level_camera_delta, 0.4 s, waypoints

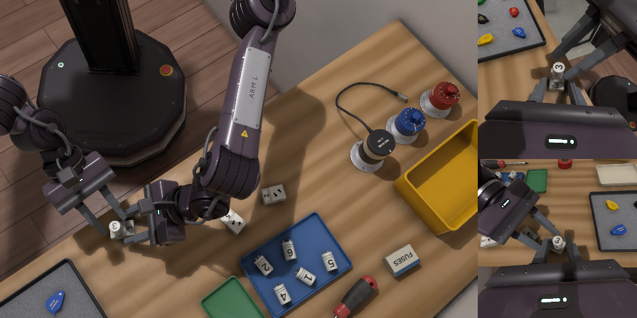R -172 822 165, 48 68 -56, -75 -1 -66, 33. L -141 856 162, -72 68 -14, -19 0 98, 43. Camera 883, 7 94 33, 100 -8 0

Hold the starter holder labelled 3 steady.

R471443534500499500500 L542442508500500500500
